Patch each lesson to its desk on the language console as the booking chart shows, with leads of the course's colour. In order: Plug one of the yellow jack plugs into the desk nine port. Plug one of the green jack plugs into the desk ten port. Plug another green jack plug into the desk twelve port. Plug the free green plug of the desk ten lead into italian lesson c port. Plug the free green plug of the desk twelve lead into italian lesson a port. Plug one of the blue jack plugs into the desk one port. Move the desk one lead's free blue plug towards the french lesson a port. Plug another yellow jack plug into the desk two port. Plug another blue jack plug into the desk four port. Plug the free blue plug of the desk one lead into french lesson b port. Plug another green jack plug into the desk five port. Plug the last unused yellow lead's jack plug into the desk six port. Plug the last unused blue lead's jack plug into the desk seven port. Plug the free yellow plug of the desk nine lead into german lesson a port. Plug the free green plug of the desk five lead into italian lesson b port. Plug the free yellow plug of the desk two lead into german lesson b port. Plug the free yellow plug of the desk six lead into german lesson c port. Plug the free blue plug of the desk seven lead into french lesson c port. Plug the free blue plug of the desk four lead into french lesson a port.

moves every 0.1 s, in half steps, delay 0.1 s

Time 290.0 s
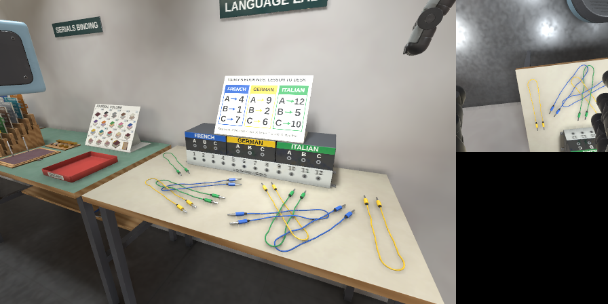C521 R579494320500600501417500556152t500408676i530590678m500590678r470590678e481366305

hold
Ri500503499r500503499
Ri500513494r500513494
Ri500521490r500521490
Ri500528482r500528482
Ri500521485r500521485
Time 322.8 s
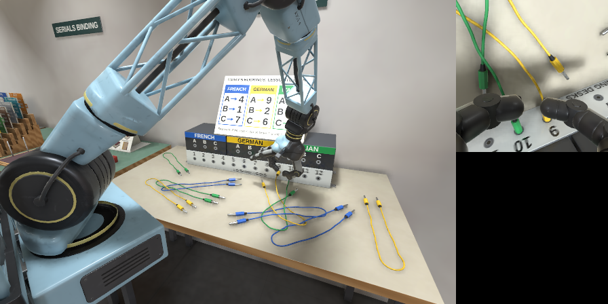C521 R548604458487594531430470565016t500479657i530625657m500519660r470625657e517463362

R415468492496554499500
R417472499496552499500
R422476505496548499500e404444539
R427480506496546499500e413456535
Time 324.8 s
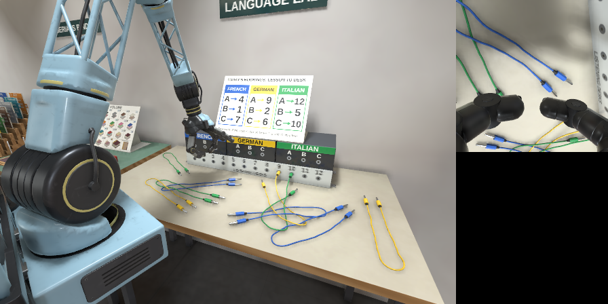C521 R473589476521598502576482563016t500479658i530625657m500519660r470625657e448436395

R414504559498556506500
R415508563499554504500
R419512566499554504500
R419516570500552506500
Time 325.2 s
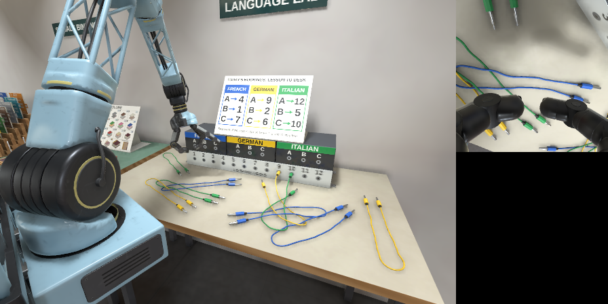C521 R454590488517598492595486526016t500479658i530625657m500519660r470625657e441442408

R425524574501544504500
R428532575501536504500e480552569
R440542570501522502500e486552565
R457546556
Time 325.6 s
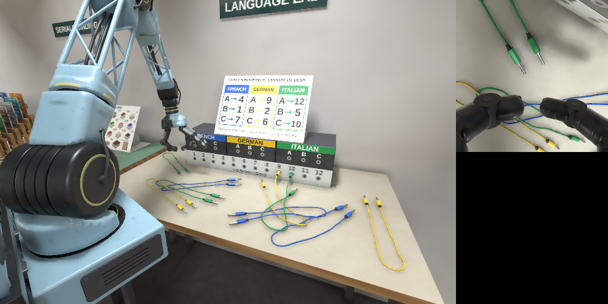C521 R438596504510599487599489496016t500479658i530625657m500519660r470625657e435452423

R475546536502500501500
R491542516
R501526504
hold
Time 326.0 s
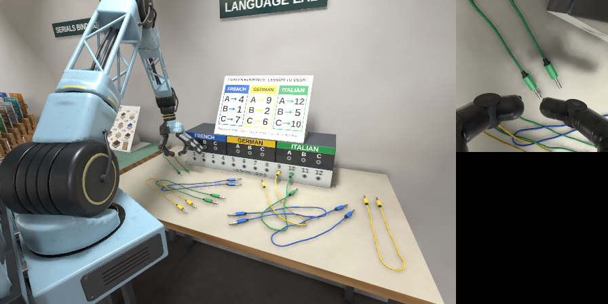C521 R433605511510599486599489494016t500479658i530625657m500519660r470625657e433461433

hold
R501500498
hold
hold
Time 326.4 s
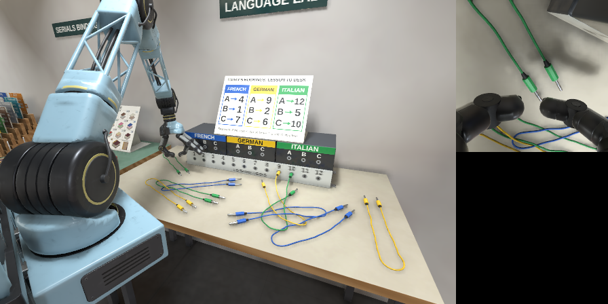C521 R433606511510599487599489494016t500479658i530625657m500519660r470625657e433461433

R500516500
R499532502500498500500
R497548503500494500500
R497552503501492502500
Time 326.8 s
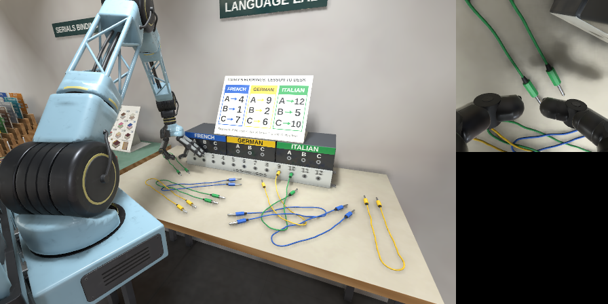C521 R433610511510599487599489495016t500479658i530625657m500519660r470625657e433463434

R497548503
R499540502
R498530501
R498522499
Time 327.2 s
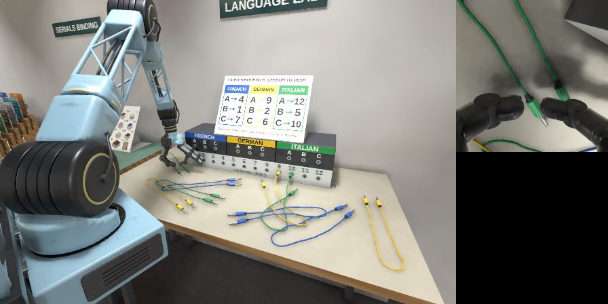C521 R432620512510599488599490498016t500479658i530625657m500519660r470625657e433468439

R500514500
R501508498
hold
hold
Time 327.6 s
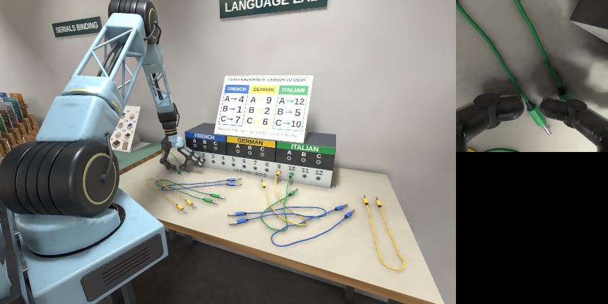C521 R432623512510599488599490498016t500479658i530625657m500519660r470625657e433470441

R500500500
hold
Rt500501500m500499500
R502506492t500505500m500495500
R502510486
Rm500495500
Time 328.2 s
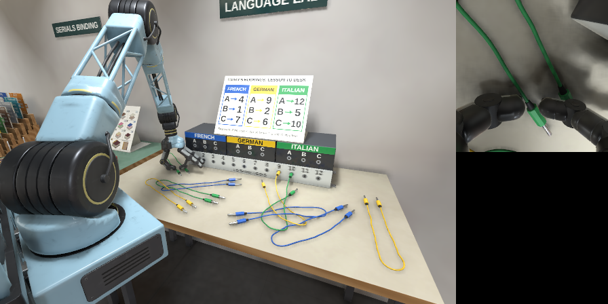C521 R433624511510599488599490498012t500481658i530625657m500516660r470625657e433470441

Rt500504500m500495500
R501498498m500495500
Rt500501500m500500501
R501498498t500504497i500497503m500492495r500497503
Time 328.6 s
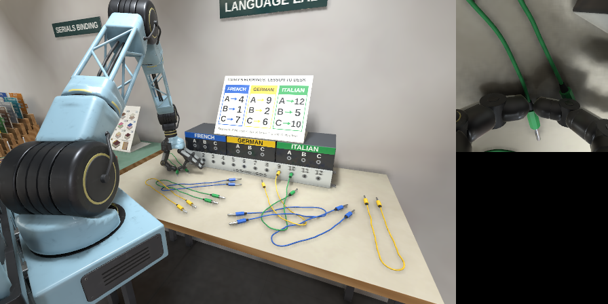C521 R433624510510599488599490498003t500485658i530625657m500511660r470625657e433470441

R500494500t500510494i500493506m500484490r500493506
R500490500t500512493m500480488
R500484500i500492506r500492506
R500478500t500513492i500492506m500480488r500492506
